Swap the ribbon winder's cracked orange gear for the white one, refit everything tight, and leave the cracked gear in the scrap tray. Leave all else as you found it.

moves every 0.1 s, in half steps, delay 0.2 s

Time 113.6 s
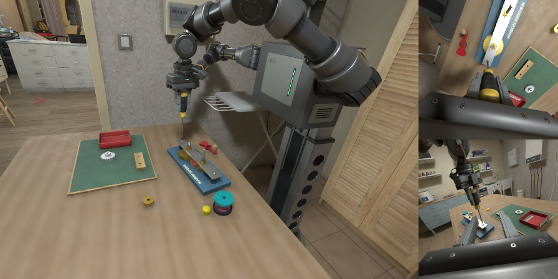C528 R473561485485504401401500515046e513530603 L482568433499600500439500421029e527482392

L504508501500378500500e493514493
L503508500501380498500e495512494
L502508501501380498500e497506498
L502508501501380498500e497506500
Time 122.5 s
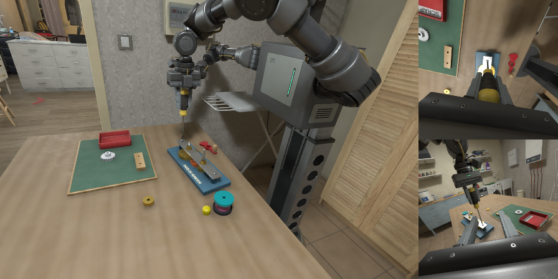C528 R473562485485504401401500515046e513530603 L482566434500600500597500524029e530476396

L502498497500620500500
L501498496500618500500e509490509
L500500497500616500500e501500498
L500500497502618501500
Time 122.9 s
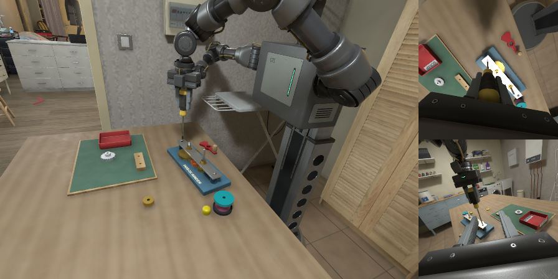C528 R473561485485504401401500515046e513530603 L483566434500600500585500447029e533471399

L498500499502620501500e500500500
L498500499500620500500e498502499
L498500499500618500500e497502500
L497500498500618500500e499500502
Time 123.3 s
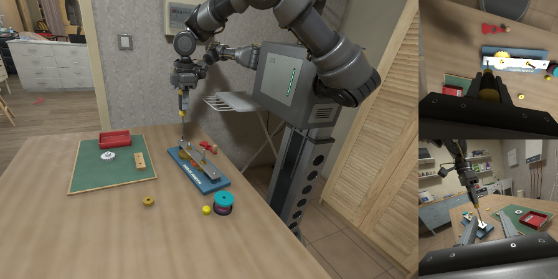C528 R473562485485505401401500515046e513531603 L482566433500600500521500402029e533472398

L497500498500618500500e500502500
L497498500500618500500e498504499
L499498502502620501500e498502499
L499498502502620501500e498502499
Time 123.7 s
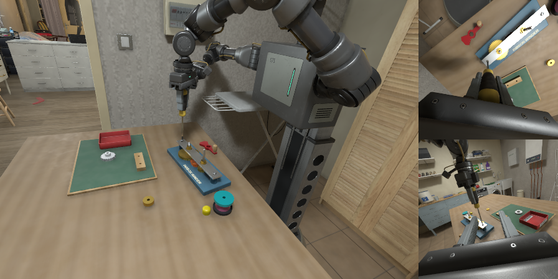C528 R473562485485504401401500515046e513530603 L482566433500600500446500416029e532472399

L499500502500618500500e500500503
L498500503500618500500e499500504
L499502502500612500500e499502502
L499510502500576500500
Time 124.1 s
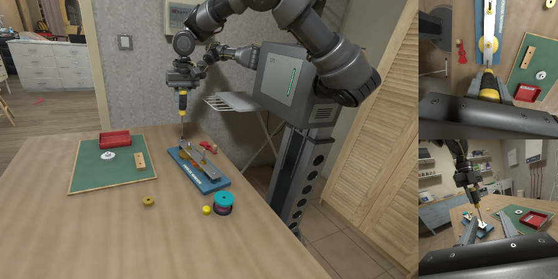C528 R473562485485504401401500515046e513530603 L481566433500600500402500481029e532472399

L500516500500526500500
L501514498500466500500
L501508498500420500500
L502508497500394500500
